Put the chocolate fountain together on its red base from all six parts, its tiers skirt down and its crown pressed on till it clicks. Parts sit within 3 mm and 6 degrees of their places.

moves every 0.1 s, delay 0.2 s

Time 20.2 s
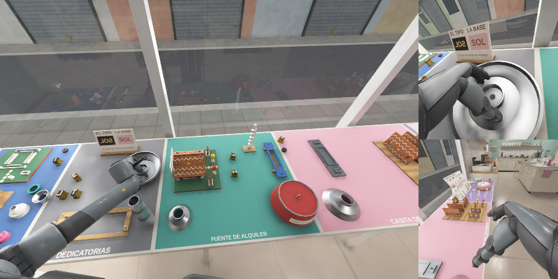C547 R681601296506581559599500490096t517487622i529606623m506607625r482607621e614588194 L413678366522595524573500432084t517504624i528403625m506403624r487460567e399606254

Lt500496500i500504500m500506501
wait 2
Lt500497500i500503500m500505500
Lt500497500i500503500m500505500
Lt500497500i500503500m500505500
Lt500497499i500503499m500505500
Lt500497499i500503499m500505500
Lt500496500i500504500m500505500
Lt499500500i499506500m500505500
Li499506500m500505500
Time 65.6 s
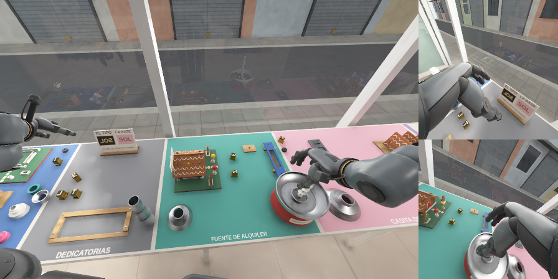C547 R568611318480597511514491599062t517507623i527586625m506586625r487540567e629571218 L370601355521581555593500464080t517502624i528405625m506405624r487460567e383521240

R447507498498493504500e488531537
R447508498499492504500e484532536
R447508498499492503500e480531537
R447507497498493503500e476530537
R447507498498493503500e473527536
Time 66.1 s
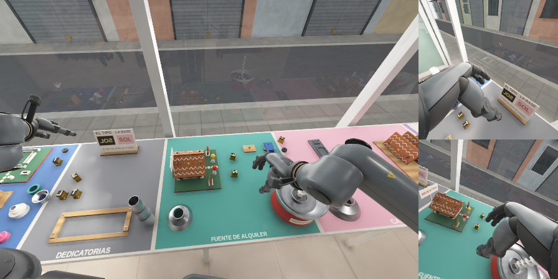C547 R539615317473596506500494600062t517507623i527586625m506586625r487540567e624586237 L370601355521581555593500464080t517502624i528405625m506405624r487460567e383521240

R447507498498493504500e470525533
R448507498499492504500e468522530
R448508497499492503500e466520528
R447508497498493503500e464517527
R447507498498493504500e463514524
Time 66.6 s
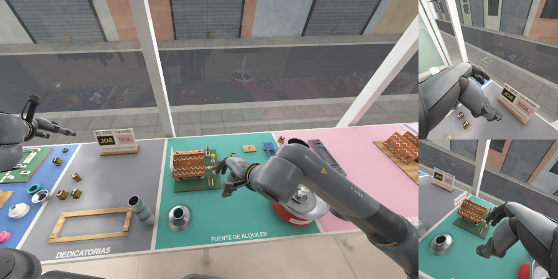C547 R510619315467594498486497599062t517507623i527586625m506586625r487540567e609600256 L370601355521581555593500464080t517502624i528405625m506405624r487460567e384521240

R447507498499493504500e463512522
R447507498499493503500e463510520
R448507498499493503500e462508518
R448507498499493504500e462506515
R448508499498493504500e462504513
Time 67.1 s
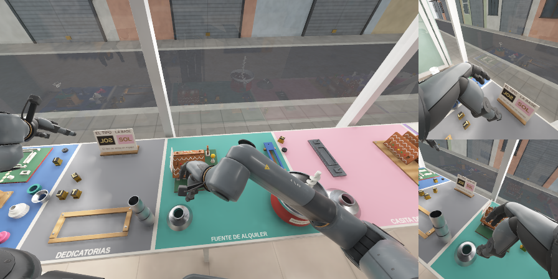C547 R481623313463592490473499596062t517507623i527586625m506586625r487540567e588607269 L370601355521581555593500464080t517502624i528405625m506405624r487460567e384521240

R450507499498493504500e463499514
R454507499499494504500e471490520
R466505500499496503500e482484522
R479503501499497502500e490484518
R491501501e496491509
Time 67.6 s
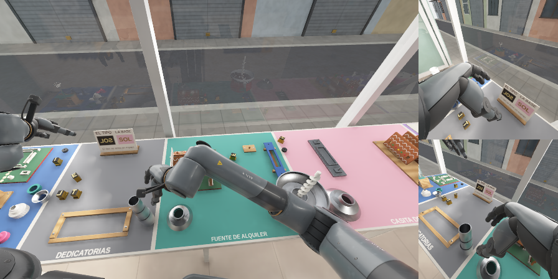C547 R453627311460590482460500592062t517507623i527586625m506586625r487540567e568607279 L370601355521581555593500464080t517502624i528405625m506405624r487460567e384521240

Re500497503
hold
hold
hold
hold
